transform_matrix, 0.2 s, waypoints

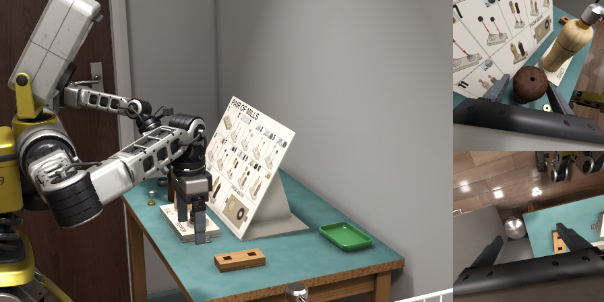R 301 -379 164, 0 0 -100, 0 100 0, 110. L 425 174 101, 33 -66 -67, -90 -44 0, 76. Base. Camera -79 -1690 773, 32 90 -31, 94 -34 -2
right matrix: -1.000 -0.001 0.000 0.301 -0.001 1.000 0.000 -0.379 0.000 0.000 -1.000 0.164; gripper: 0.110
left matrix: 0.293 -0.899 0.326 0.425 -0.606 -0.438 -0.664 0.174 0.740 -0.003 -0.673 0.101; gripper: 0.076
base: 0.000 0.000 0.000

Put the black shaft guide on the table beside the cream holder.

left matrix: 0.292 -0.899 0.327 0.424 -0.604 -0.439 -0.666 0.176 0.742 -0.002 -0.671 0.104
